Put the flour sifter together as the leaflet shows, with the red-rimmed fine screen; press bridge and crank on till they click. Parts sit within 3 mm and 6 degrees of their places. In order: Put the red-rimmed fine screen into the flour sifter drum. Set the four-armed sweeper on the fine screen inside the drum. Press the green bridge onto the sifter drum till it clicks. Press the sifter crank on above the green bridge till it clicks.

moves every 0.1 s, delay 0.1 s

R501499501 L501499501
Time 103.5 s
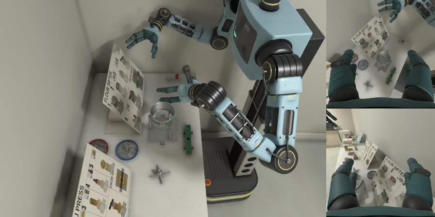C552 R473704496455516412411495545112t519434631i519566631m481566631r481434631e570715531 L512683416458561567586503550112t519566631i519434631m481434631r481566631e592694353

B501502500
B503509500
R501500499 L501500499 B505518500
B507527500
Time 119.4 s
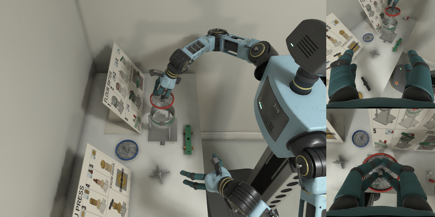C552 R494733452460592497494501600000t519495631i519508630m481512632r481488632e562703510 L533716352458561567586504550112t519566631i519434631m481434631r481566631e611727288

hold
hold
hold
Ri500496498
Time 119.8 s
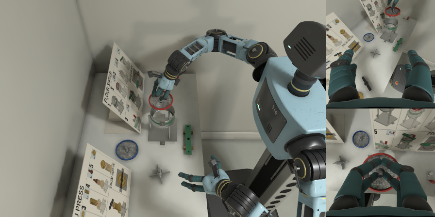C552 R493733451460592497494500600000t519495631i519508630m481512632r481488632e561703510 L532716351459561567586503550112t519566631i519434631m481434631r481566631e611727288

hold
hold
Ri500496499
hold
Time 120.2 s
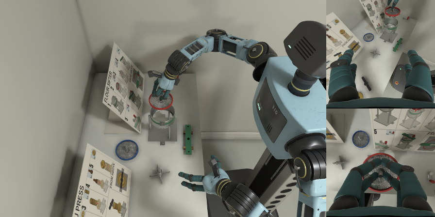C552 R493734451460592497494500600000t519495631i519508630m481512632r481488632e561703510 L531716351459561567586503550112t519566631i519434631m481434631r481566631e611727288

hold
hold
hold
R511502499500493500500
R522504498500485500500
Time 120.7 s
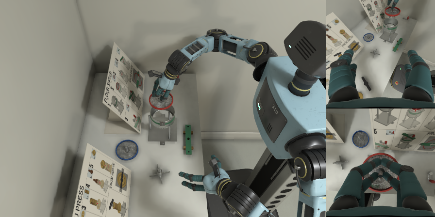C552 R493734451460592497494500600000t519495631i519508631m481512632r481488632e562703510 L532716351459561567586503550112t519566631i519434631m481434631r481566631e611727288

R533508498500478500500i500497498
R536511497500475500500
R531513497500479500500
R521513498500485500500i500497499
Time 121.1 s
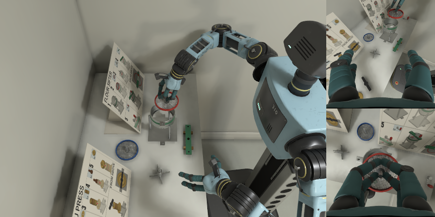C552 R501736451461592490474500597000t519495631i519508630m481512632r481488632e569699516 L532716351459561567586503550112t519566631i519434631m481434631r481566631e611727288

R512509499
hold
hold
R502500500
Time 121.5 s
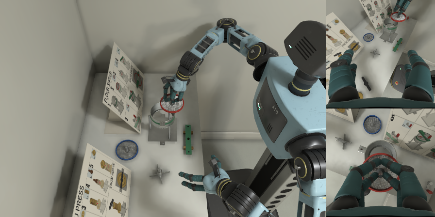C552 R506739450463591485462500593000t519495631i519508630m481512632r481488632e573695519 L531716351459561567586503550112t519566631i519434631m481434631r481566631e611727288

hold
Ri500496498
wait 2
Ri500496499
R500500500500500499500
R494501498502500495500
R487502495504500491500
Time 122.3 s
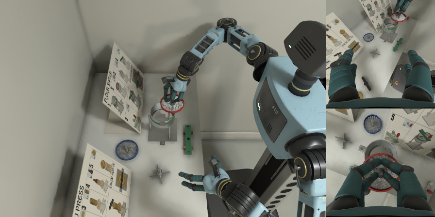C552 R507740450463592485462500592000t519495631i519508630m481512632r481488632e574695519 L532716351459561567586503550112t519566631i519434631m481434631r481566631e611727288

R479503492506500486500
R475505489507500483500
R474507488508500482500i500497498
R476508488508500482500
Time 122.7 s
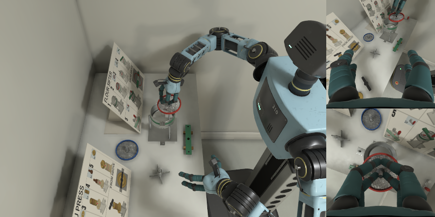C552 R501741448476596490462500593000t519495631i519508631m481512632r481488632e563704511 L532716351459561567586503550112t519566631i519434631m481434631r481566631e611727288

R483510491507500486500
R491512494505500490500i500497499
R497515498503500494500
R499516500
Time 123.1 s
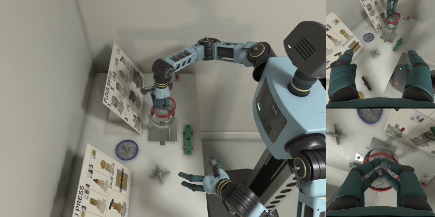C552 R494745445494600498462500593000t519495631i519508630m481512632r481488632e551708499 L531716351459561567586503550112t519566631i519434631m481434631r481566631e611727288

R498513499
R496509498
R495506497
R495506497i500496498
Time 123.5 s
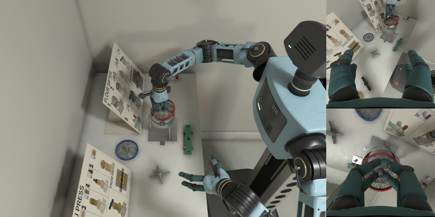C552 R493749445496600499462500592000t519495631i519508630m481512632r481488632e550709497 L532716351459561567586503550112t519566631i519434631m481434631r481566631e611727288

R497509499
R499512500500500501500
R501515501499500503500i500496499
R503516501498500506500
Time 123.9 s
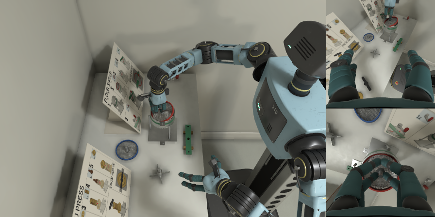C552 R492752444496600499462500592000t519495631i519508630m481512632r481488632e550710496 L532716351459561567586503550112t519566631i519434631m481434631r481566631e611727288

R506516502495500512500
R508514503493500516500
R509514504492500520500
R510513504492500520500
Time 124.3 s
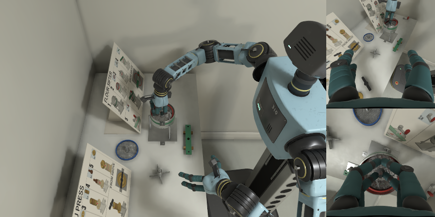C552 R493758444485599495462499593000t519495631i519508631m481512632r481488632e555711501 L531716351459561567586503550112t519566631i519434631m481434631r481566631e611727288

R508512503493500516500i500497498
R506510502495499511500
R504507500497499506500
Ri500497499
